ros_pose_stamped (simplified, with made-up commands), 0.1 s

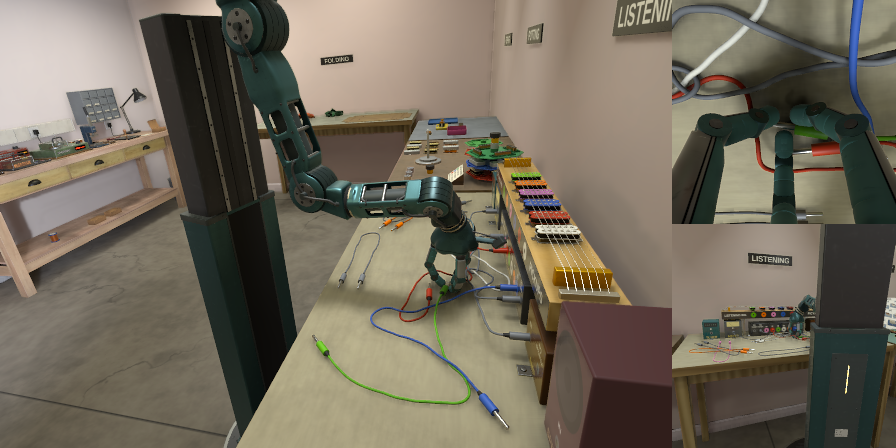R 432 140 17, -7 3 -100, -32 -95 0, 15, tips 0 -14 152, 13 8 152, -16 9 152. Base. Camera 705 -618 505, -57 73 -38, 81 58 -10
pose: {position: {x: 0.4319, y: 0.1398, z: 0.0167}, orientation: {x: -0.986, y: 0.164, z: 0.035, w: 0.008}}
gripper: {position: 0.0154}
thumb: {thumb_x: 0.0000, thumb_y: -0.0139, thumb_z: 0.1520}
index: {index_x: 0.0134, index_y: 0.0077, index_z: 0.1522}
middle: {middle_x: -0.0161, middle_y: 0.0093, middle_z: 0.1516}
base: {forward: 0.0000, left: 0.0000, turn_left: 0.000}

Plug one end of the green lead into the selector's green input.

pose: {position: {x: 0.4330, y: 0.1397, z: 0.0186}, orientation: {x: -0.986, y: 0.165, z: 0.034, w: 0.008}}
gripper: {position: 0.0316}
thumb: {thumb_x: 0.0000, thumb_y: -0.0279, thumb_z: 0.1520}
index: {index_x: 0.0192, index_y: 0.0113, index_z: 0.1530}
middle: {middle_x: -0.0198, middle_y: 0.0108, middle_z: 0.1526}
